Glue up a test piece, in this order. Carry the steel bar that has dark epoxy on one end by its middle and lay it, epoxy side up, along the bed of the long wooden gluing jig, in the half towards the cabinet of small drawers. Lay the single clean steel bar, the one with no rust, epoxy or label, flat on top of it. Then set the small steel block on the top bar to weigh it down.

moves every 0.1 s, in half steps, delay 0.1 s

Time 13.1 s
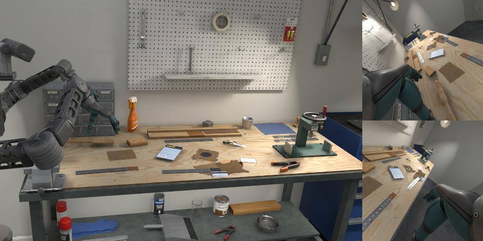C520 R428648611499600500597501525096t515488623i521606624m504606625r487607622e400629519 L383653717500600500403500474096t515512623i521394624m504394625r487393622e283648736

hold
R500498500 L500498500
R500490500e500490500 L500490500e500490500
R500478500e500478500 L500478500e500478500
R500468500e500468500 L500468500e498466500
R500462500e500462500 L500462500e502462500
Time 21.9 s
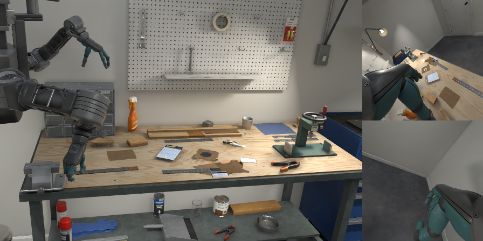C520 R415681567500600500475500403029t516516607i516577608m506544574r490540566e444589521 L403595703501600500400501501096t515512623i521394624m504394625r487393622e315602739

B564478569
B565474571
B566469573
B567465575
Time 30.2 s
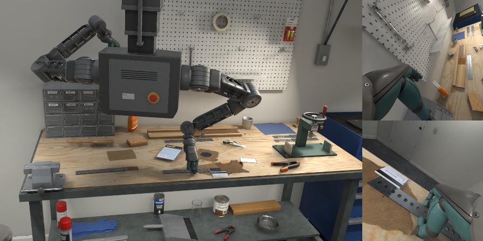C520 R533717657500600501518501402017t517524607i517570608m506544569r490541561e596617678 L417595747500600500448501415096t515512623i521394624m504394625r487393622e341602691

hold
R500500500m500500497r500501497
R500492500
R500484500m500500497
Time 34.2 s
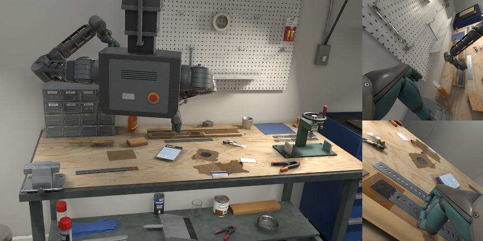C520 R511708767496598520523520405000t519538603i519557604m506545563r490543556e546617715 L417595747500600501448501415096t515512623i521394624m504394625r487393622e341602691

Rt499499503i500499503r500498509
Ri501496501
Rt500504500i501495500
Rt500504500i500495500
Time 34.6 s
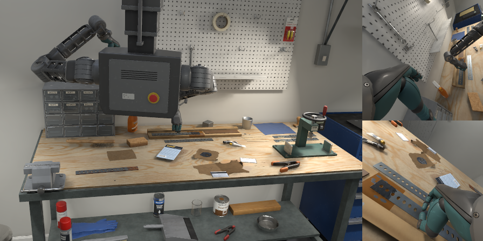C520 R512708767496598520523520405000t518536606i519556608m506544574r490540566e547617715 L417595747500600500448501415096t515512623i521394624m504394625r487393622e341602691

R500496500t500489500i498513500
R500486498t498478503i496525502
R509476493496500499500t497477511i496533515
R523474479490500499500t498478516i497525516
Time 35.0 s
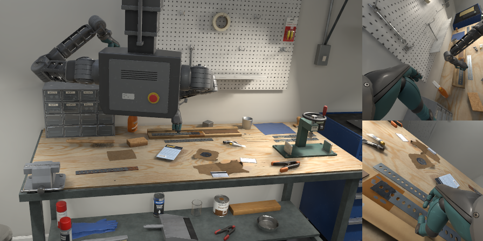C520 R512706767496598520523520405019t517523608i516571610m506544574r490540566e547616715 L417595747500600500448501415096t515512623i521394624m504394625r487393622e341602691

R542480464481500495500t502484514
R561492446471500494500t502491507i501503503
R570500440467500493500t500498502i501500501
R568506437467500493500t499499501
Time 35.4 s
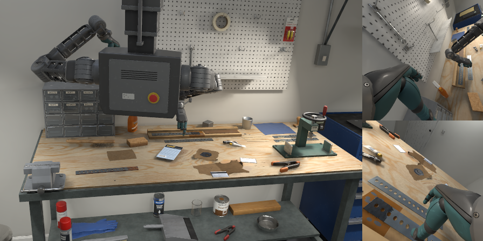C520 R521703758499600505523505403047t517504624i515590625m506544574r490540566e553614714 L417595747500600501448501415096t515512623i521394624m504394625r487393622e341602691

R556508450473498494500
R538516465482498495500t499498500
R521518481
hold
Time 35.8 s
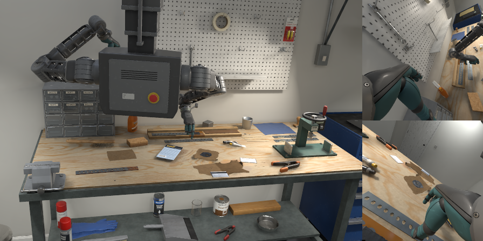C520 R532705748503599488524488404048t516503625i515590625m506544574r490540566e558616711 L417595747500600500448501415096t515512623i521394624m504394625r487393622e341602691

hold
R500500500
hold
hold
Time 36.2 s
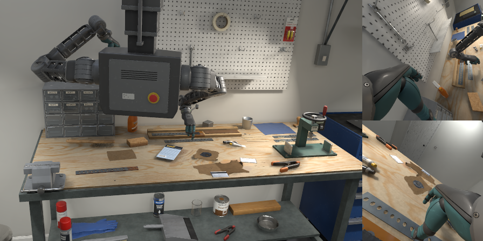C520 R532706747503599488524488404049t515503625i515590625m506544574r490540566e558617711 L417595747500600500448501415096t515512623i521394624m504394625r487393622e341602691

hold
R501510504500502500500
R505520507
R503524507
R501522504
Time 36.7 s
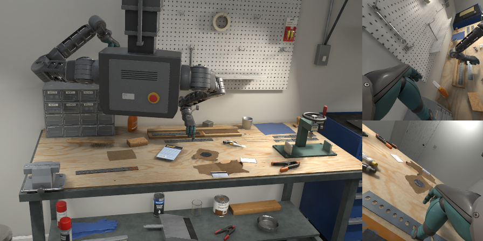C520 R533708748503599488523488403049t515503625i515590625m506544574r490540566e557618711 L417595747500600500448501415096t515512623i521394624m504394625r487393622e341602691

R502516502
R502512500500500500500
hold
hold
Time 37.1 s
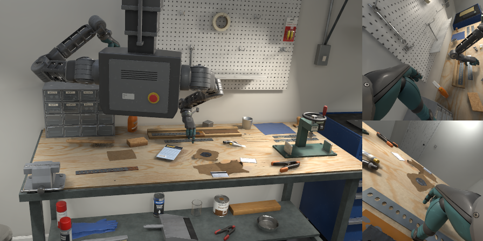C520 R533712749503599488523488403049t515503625i515590625m506544574r490540566e555620711 L417595747500600501448501415096t515512623i521394624m504394625r487393622e341602691

hold
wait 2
R501502490
R503502480498498500500
R506502473t499502500
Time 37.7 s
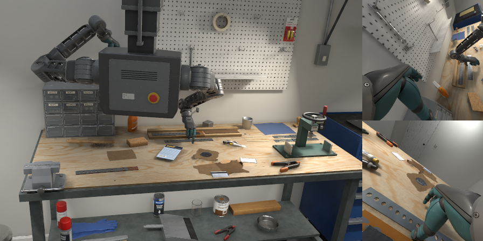C520 R533712748503599488523488403050t515501624i515590625m506544574r490540566e555620711 L417595747500600501448501415096t515512623i521394624m504394625r487393622e341602691

R508502471
R508502471
R508502471t500504500
R506502473t500505500
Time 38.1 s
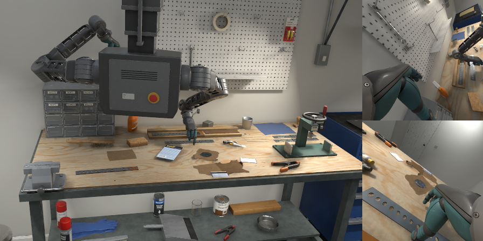C520 R535712742503599488524488404051t514501624i515590625m506544574r490540566e561619709 L417595747500600501448501415096t515512623i521394624m504394625r487393622e341602691

R506502477
Rt501505500
R501500494
hold
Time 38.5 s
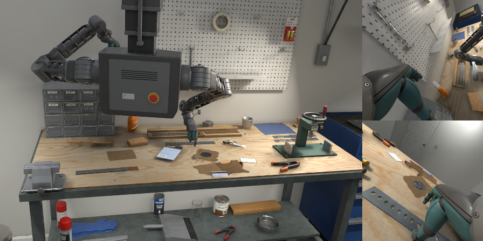C520 R536712739503599488524488404048t515503624i515590625m506544574r490540566e565619707 L417595747500600501448501415096t515512623i521394624m504394625r487393622e341602691

hold
Rt500502501
R500494500502502500500t501504497i500492490
R500482502504502501500t502509489i501488482
R499484510508502501500t501510483i501490484
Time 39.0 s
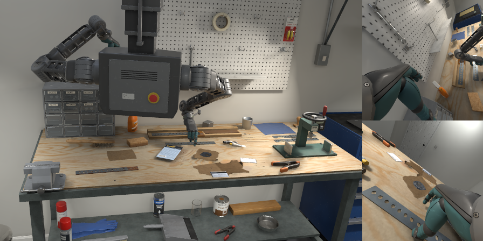C520 R536711739503599488523488404044t515506624i515588624m506544574r490540566e565618707 L417595747500600501448501415096t515512623i521394624m504394625r487393622e341602691

R492500523512504504500t500505487i500498493
R490516527514504504500t499501493i500499498
R492518525514504502500t499499501
R495514519510504501500t499504501i501494498m500500498r500500498
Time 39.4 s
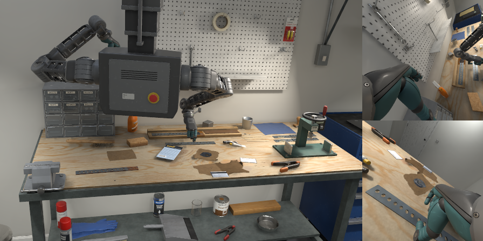C520 R535711742501600495521495402030t516516608i516578609m506544574r490540566e566617707 L417595747500600501448501415096t515512623i521394624m504394625r487393622e341602691

R496506512t500503499i500499499m501500500r500500499
Rt500501497i500501500m500500501r500500501
Rr500500501
R502500500
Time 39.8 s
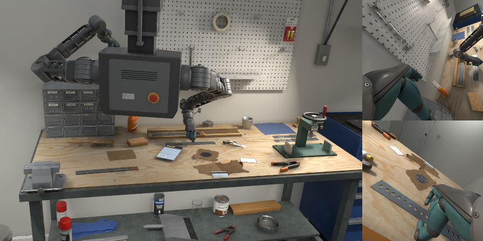C520 R534713745500600499519499402026t516518608i516576607m507544574r490540565e565618707 L417595747500600501448501415096t515512623i521394624m504394625r487393622e341602691

hold
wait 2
R500502498
R499506494
R499508492
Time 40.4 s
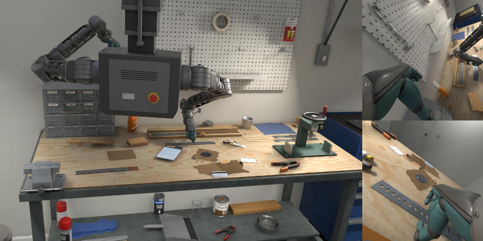C520 R534713745500600500519500402028t516517607i516577608m506544575r490540566e566618707 L417595747500600501448501415096t515512623i521394624m504394625r487393622e341602691

R501508490502500500500
R501510492
R501512494
R498512500
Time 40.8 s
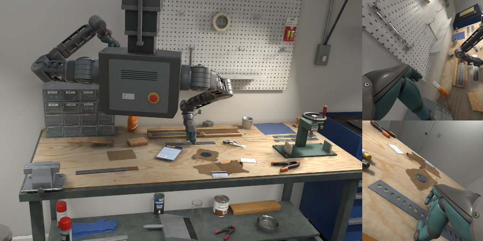C520 R534715743500600500519500402028t516517607i516577608m506544575r490540566e567619706 L417595747500600500448501415096t515512623i521394624m504394625r487393622e341602691

R500512500
R500512500
R500512500
R500512502
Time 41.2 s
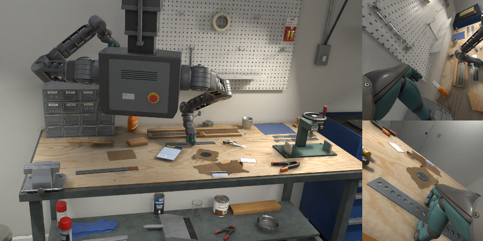C520 R534717743500600500519500402028t516517607i516577607m506544575r490540566e566620706 L417595747500600500448501415096t515512623i521394624m504394625r487393622e341602691

R500500500
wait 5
R500500502
Rt501505500i500495501
Ri500495500
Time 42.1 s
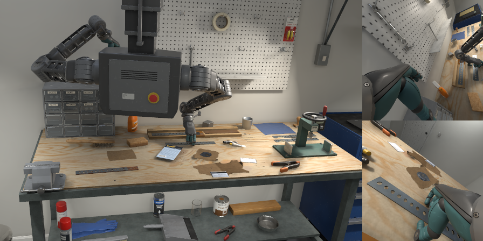C520 R534717743500600500519500402028t516517607i516577607m506544575r490540566e565620706 L417595747500600500448501415096t515512623i521394624m504394625r487393622e341602691

R500500500i501495500
Rt501503500i501495500
Rt500502500i500495500
Ri500495500
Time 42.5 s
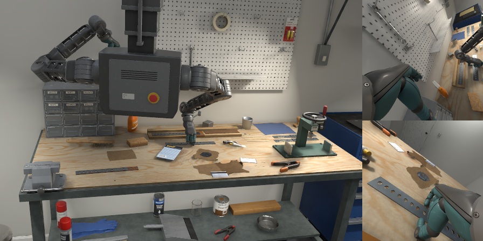C520 R534717743500600500519500402020t517522607i517571608m506544575r490540566e565620706 L417595747500600500448501415096t515512623i521394624m504394625r487393622e341602691

Rt500503500i500501500
Rt500499500i500499500
Rt500503498i501496498m500500498r500500499
Rt500507497i501491496m500500497r500500497
Rt500505498i501493497m500500497
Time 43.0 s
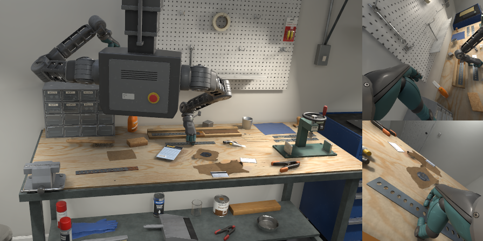C520 R534717743500600500519500402018t517523606i517569608m506544574r490540565e565620706 L417595747500600500448501415096t515512623i521394624m504394625r487393622e341602691

Rt500507498i501492497m500500497r500500497
Ri502491497m500500497r500500497
Rt501508498m500500497
Rt501509497i502490496m500500497r500500497
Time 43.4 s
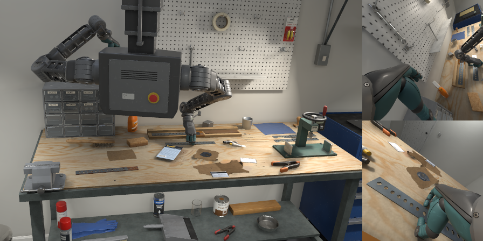C520 R534717743500600500519500402018t517523607i517569608m506544570r490540561e565620706 L417595747500600501448501415096t515512623i521394624m504394625r487393622e341602691

R500498500
R500492500t500511496i501488495m500500497r500501498
R500484500
R502474500t501512495m500500497r500501498
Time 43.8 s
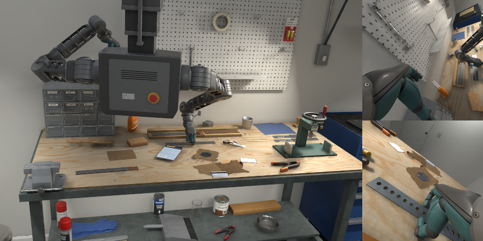C520 R534716743500600500520500402018t517523607i517568608m506544566r490541559e566620706 L417595747500600500448501415096t515512623i521394624m504394625r487393622e341602691

R502466500
R500458500
R500458502t500512495m500501498r500501499
R500472502
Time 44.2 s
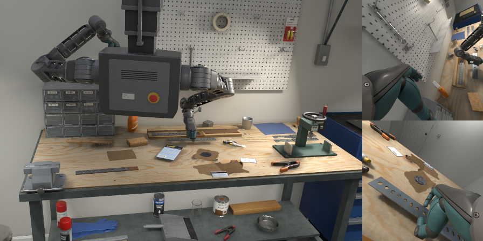C520 R534709743500600501519501402018t518523607i517568608m506544564r490542557e569617706 L417595747500600500448501415096t515512623i521394624m504394625r487393622e341602691

hold
hold
hold
R490492511
R479484521
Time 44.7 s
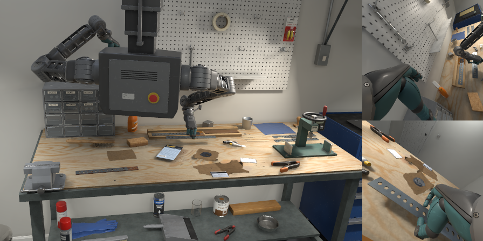C520 R534707743500600500519500402018t517523607i517568608m506545563r490542557e570615706 L417595747500600500448501415096t515512623i521394624m504394625r487393622e341602691

R462478539504498501500
R450480549508498501500
R436488561514498502500
R429496566516496504500
